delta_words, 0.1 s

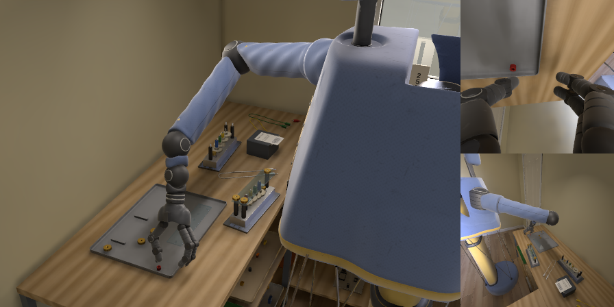R -177 1065 1174, -6 87 -49, 91 -16 -39, 68, tips 0 -46 174, 15 44 175, -15 44 175. Base. Camera 1127, 0 50 87, 100 -1 0

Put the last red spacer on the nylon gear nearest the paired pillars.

R left 9 up 10 away 5 tipaway 3 ccw 1 close 19t500511488i500488485m500488485
